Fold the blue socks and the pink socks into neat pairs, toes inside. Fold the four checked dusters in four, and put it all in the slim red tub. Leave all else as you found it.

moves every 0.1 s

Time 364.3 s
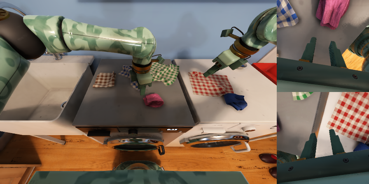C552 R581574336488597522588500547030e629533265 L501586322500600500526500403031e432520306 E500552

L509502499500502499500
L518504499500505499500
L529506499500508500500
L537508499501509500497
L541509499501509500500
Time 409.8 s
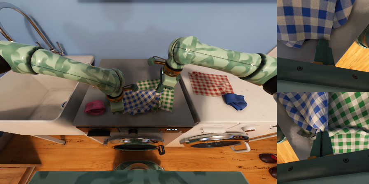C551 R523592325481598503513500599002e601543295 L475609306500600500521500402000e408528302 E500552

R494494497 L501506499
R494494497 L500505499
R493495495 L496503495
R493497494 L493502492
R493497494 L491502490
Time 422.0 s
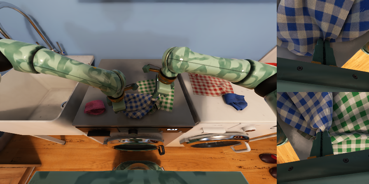C551 R519597320481598503513500599002e598547296 L475610310498600509527509404002e410527302 E500552

R502494501 L498493500498501498500
R505489501 L497482502497502496500
R506485501 L497474505497503494500
R506486501 L498472505498504494500
R506486502 L498472505498504495500
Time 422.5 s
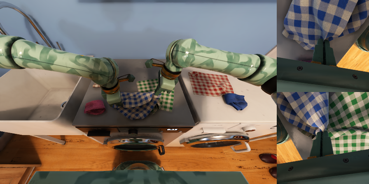C552 R521591321480598503513500599002e600544296 L474599312507600504523503403002e403523299 E500552

R505487501 L497474505498503496500
R503492500 L498484503498502497500
R501497500500500500500
hold
hold
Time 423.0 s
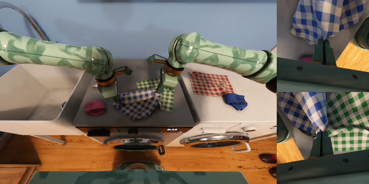C552 R522588321480598503513500599002e601541295 L473593313510599502521500402002e400521296 E500552

hold
R500500499
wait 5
R505494498500499500500 L504493500500501500500
R510487495500498500500 L508484500500503500500
R515480492500497500500 L511475500500505500500
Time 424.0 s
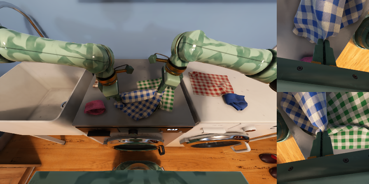C552 R524587321480598502513500599002e603540294 L475592313510599502520500402002e401519296 E500552

R519476491500496499500 L514470500500507500500
R520474491500496499500 L515468501500507500500
R520474491500496499500 L515467501500507500500
R521474491500496499500 L515467501500507500500
R521474491499496499500 L515467500500507500500
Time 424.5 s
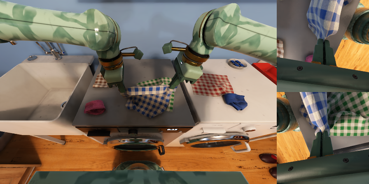C552 R535573316481598502505499600002e611532288 L483574314510600501507500400002e407510297 E500552

R520473491499496499500 L515467500500507500500
R519473492500497499500 L515467500500506499500
R519471494 L516467498
R518469495 L516467496
R518468495 L516467495
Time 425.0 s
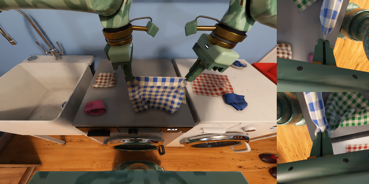C552 R545557312481598501501500600002e617524280 L491556313511599500499500400002e415501295 E500552

R516469494 L515468495
R507474494 L506474495
R495482494 L494481494
R479491493 L478490494e482492489
R468497493 L467497493
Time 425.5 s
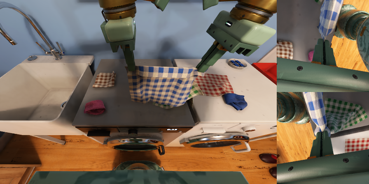C552 R545546310482598500502500600002e616516279 L491545310511599500499500400002e416494291 E500552

R464499492 L462500492500500501500
R463500492 L462500492
R464501491 L463499492
R465501492 L464500492
R468500492 L467500493
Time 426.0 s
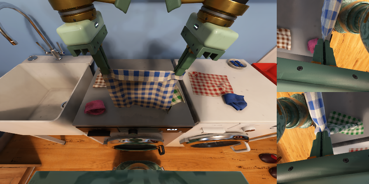C552 R526546306482598500502500600002e604511289 L472545306511599500499500400002e398496284 E500552

R472500494 L472500494
R480501495 L480499496
R487501496 L487499497
R494500498
L498500499
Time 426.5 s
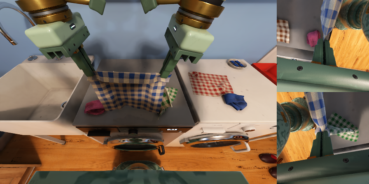C552 R517546304482598501502500600002e596509293 L463545304510599500499500400002e390499279 E500552

hold
hold
hold
hold
hold
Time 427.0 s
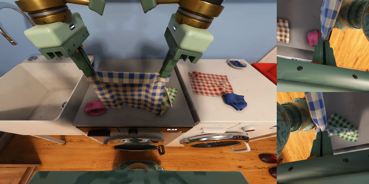C552 R516546304482598501502500600002e596509293 L463545304510599500499500400002e390499279 E500552

hold
hold
hold
hold
hold
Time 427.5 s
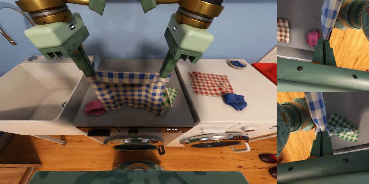C552 R516546304482598501502500600002e596509293 L463545304510599500499500400002e390499279 E500552

hold
hold
hold
hold
hold
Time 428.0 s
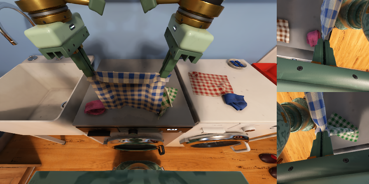C552 R516546304482598501502500600002e596509293 L463545304510599500499500400002e390499279 E500552

hold
hold
hold
hold
R501507502 L500505502
R501513505e501513505 L500512505
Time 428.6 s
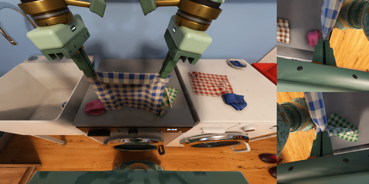C551 R517548304482598501502500600002e596509293 L463546305510599500499500400002e390499279 E500552

R501520507 L500520508
R501524509 L500524510
R501525513 L500524513
R501523516 L500522516
R501521520 L500521520
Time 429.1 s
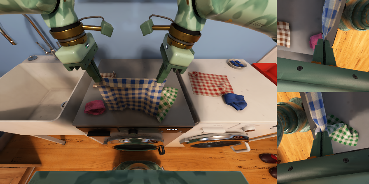C551 R517559311482598500501500600002e597519296 L463558311510599499499499400002e390506284 E500552

R501520522 L500520522
R501519522 L500519523
R501518522 L500518522
R501518522 L501518522
R501519522 L501518523
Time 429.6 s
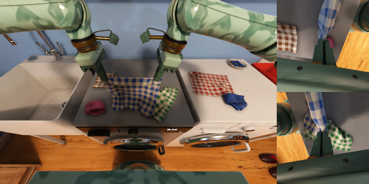C552 R517569323482598500501500600002e595527299 L463568323510599499499499400002e393513289 E500552

R500518523 L500517524
R500517524500500500500 L500516524
R501516525 L500515524
R501516525 L501515525
R500515525 L501514526
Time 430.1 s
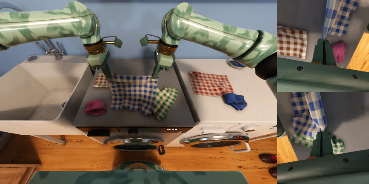C552 R517577335482598499501501600002e591534301 L463576336510600499499499400002e398520295 E500552

R500515525 L500514526
R500515525 L500515525
R501514525 L501515524
R501513522 L501513523
R500511518 L500510519
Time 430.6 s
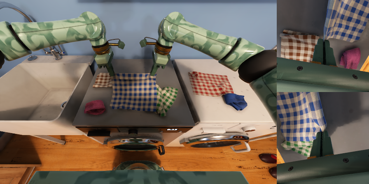C552 R517584348482598499501501600002e585539303 L463583348510600499499499400002e404526299 E500552

R500509513 L500507514
R500506509 L500505509
R501503505 L501503505
hold
L501499500501500500500
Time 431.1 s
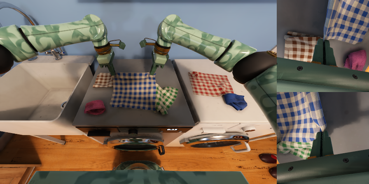C552 R517586351482598500501500600002e582541304 L463585352510600499499499400002e407528301 E500552

hold
R500501499
L500500500
R501501498 L500500499
R500501494 L500500496e497497498
R500501488 L500500492e495496497
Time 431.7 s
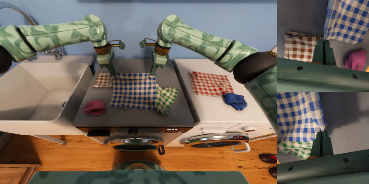C552 R517587350482598500501500600002e583541304 L463585351510599500499500400002e406527300 E500552

R500501481 L499501487e492498496
R500502475 L499501483e489498494
R500504474 L499503481e489498494
R499505474 L499504481
R499509475 L499508481
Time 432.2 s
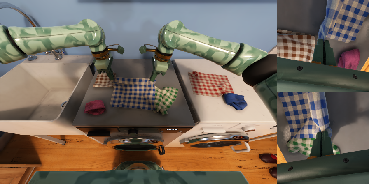C552 R517588339482598501501500600002e589541302 L463587343510599500499500400002e401526298 E500552

R500513476 L499512480
R500515477 L500514479
R500514477 L499513479
R500514477e507512495 L499513479
R500515477499500499500 L499514480499500500500
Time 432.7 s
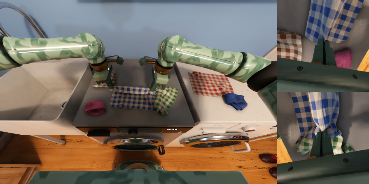C552 R516594327482598500501500600002e593545299 L462594332510599500499500400002e395529295 E500552

R501516479496501499500 L500516482496501500500
R501518480493503498500 L500518483493502500500
R500518482492503498500 L500518484492503500500
R500518483493503497500 L499518486493503500500
R501516490498502498500 L499516493499502500500
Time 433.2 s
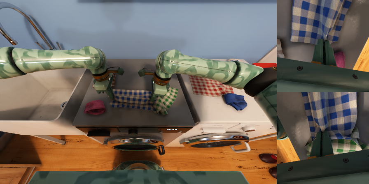C552 R516603317484598491506510599002e593550299 L462603323510599489495490401002e395534295 E500552

R501515498504500499500 L500514500505501500500
R501514502507500500500 L500513503508500501500
R500513503508500500500 L500512504507500501500
R500511502 L500509503505500500500
R501509500 L500507501
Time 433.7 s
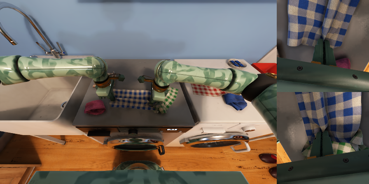C551 R516609318485599500506501600002e594554297 L462609324510599498494499400002e393538294 E500552

R501506499 L500504501
R501505499 L500503501
L500504501
hold
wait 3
R501505498500500499510 L500504499500500500510
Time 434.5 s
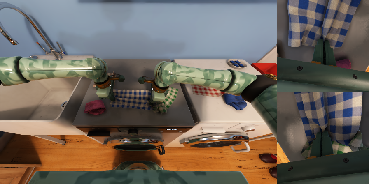C551 R516610318485599501506500600003e594555298 L462610325510599499494500400002e393538294 E500552

R501505497 L499504497500500500513
R500504496 L500504495
R499504495500500500507 L500504495500500500508
R500504495 L501504495
R499504495499500500506 L501504495500500500508
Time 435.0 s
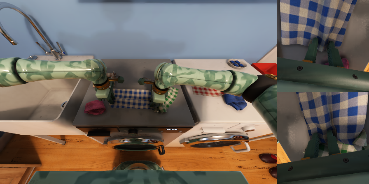C551 R516611317485599502506499600024e595555297 L462610323510599500494501400030e392538294 E500552

R499504495 L501504494
R499504495499500500506 L500504494499500500509
R499504494 L500504494
R499504495 L501504495
hold
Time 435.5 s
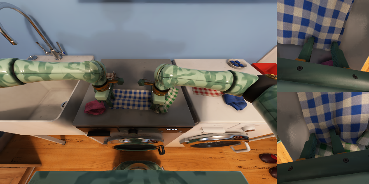C551 R516611315485599502506499600031e595554297 L462610320510599500494501400039e392538293 E500552

hold
hold
R499493497 L501496498
R501483497 L501487498499499500503
R511475499499503500500 L502483500500495500500
R523474501499506500503 L504484501500490501500
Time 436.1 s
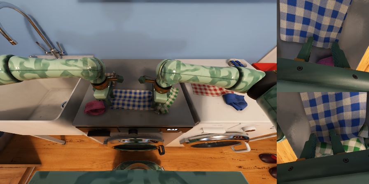C552 R518604315486599501508500600031e597550297 L462606320510600500497500400042e391535292 E500552

R532476503499509500503 L505489501499487502500
R536478504500510499500 L505493501499485502506
R537479504500510499500 L505494501499483502500
R538479504499510499500 L505494501499483502503
R539479503499510499500 L505494501499484502500
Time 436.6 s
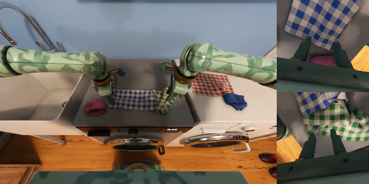C552 R537592317487599503526500597034e612541288 L464601321506600501525499403051e395530295 E500552

R538480503499510498503 L505494501499484502503
R537480504499510498500 L505494500499484502500
R537479505500511499500 L505494501499484502503
R538479504500511499500 L505495501499484502500
R537480503499510499500 L505494501499484502500
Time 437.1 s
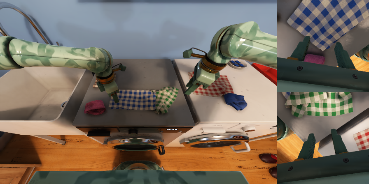C552 R557581319489599505544500590037e623534275 L467598321503600501553499415057e400525297 E500552

R533482504499509498500 L504495501499486502500
R528484504500508498500 L503496500499488502503
R521489502500505499500 L502497500500491501500
R514492501500503500500 L502497500500494501500
R506496500500502500500
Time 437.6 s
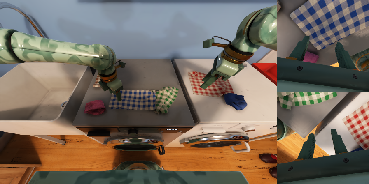C552 R570574321491599505554500584037e627531268 L468597322500600500568500427060e403522298 E500552

hold
R500500499
hold
L501500500500499500500
L504502500500496500500
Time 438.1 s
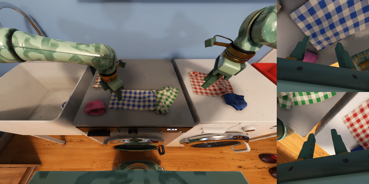C552 R571574321491599505555500583037e627531268 L469597322500600500570500428060e404522298 E500552

L508504501500491500503
L513505502500486500500
L516507503500483500505
L518507503500482500500
L518508503500481500500
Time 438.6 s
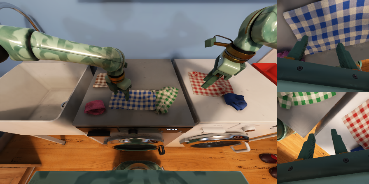C552 R571574321491599505555500583037e627531268 L475600323500600500585500448065e411521302 E500552

L518507503500481500500
L518507503500482500503
L518507503500482500500
L518508503500481500500
L518508504500481500500
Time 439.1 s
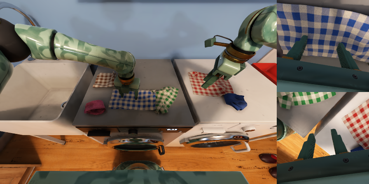C552 R571574321491599505555500583037e627531268 L486604326499600500599500484068e422522305 E500552

L516508503500483500500
L510509502501489499500
L503511500501496499503
L500510499
L500508500
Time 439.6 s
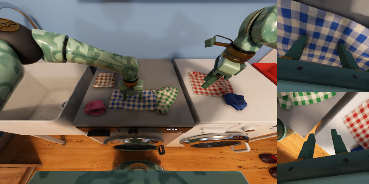C552 R571574321491599505555500583037e627531268 L490610326500600500600500497071e427524306 E500552

L500506500
L500504499500500500497
L500504499500500500509
hold
hold
L499504499499500499500
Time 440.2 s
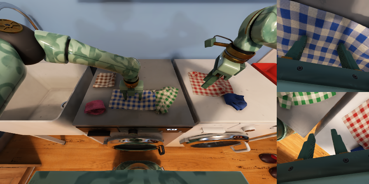C551 R571574321491599505555500583037e627531268 L490610327499600501600501497070e428525307 E500552

hold
hold
L500504499500500499490
hold
hold
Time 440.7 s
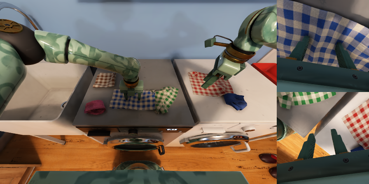C551 R571574321491599505555500583037e627531268 L490610327499600501600501497060e428525307 E500552

hold
L499504499499500499490
hold
hold
L500505499
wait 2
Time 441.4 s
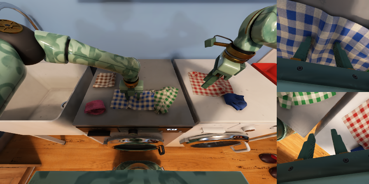C551 R571574321491599505555500583037e627531268 L490610327499600501600501497050e428525307 E500552

hold
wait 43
L500505499500501499490
hold
L500505499499500499497
hold
